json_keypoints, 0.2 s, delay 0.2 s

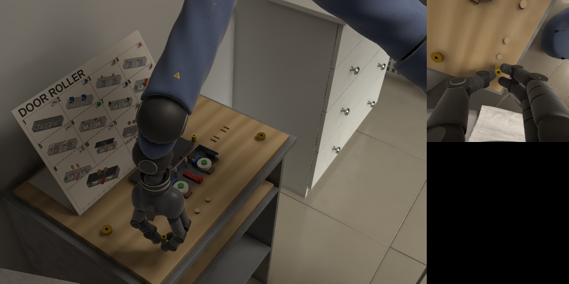R 628 -552 73, 1 1 -100, -60 80 0, 4, tips 0 -14 176, 15 13 178, -15 11 177. Base. Camera 956 56 1023, -44 -57 -69, -79 61 0
{"arm": {"points": [627.0, -553.7, 192.6, 635.2, -562.2, 72.6, 620.5, -542.7, 72.7], "thumb": [0.0, -14.5, 175.8], "index": [15.2, 13.5, 177.9], "middle": [-15.2, 11.4, 177.1]}, "base": [0.0, 0.0, 0.000]}

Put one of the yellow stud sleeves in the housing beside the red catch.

{"arm": {"points": [623.4, -558.1, 198.4, 630.5, -565.1, 78.3, 617.2, -548.3, 78.4], "thumb": [0.0, -13.2, 175.3], "index": [15.2, 11.5, 177.1], "middle": [-15.2, 11.1, 176.9]}, "base": [0.1, -0.1, 0.000]}
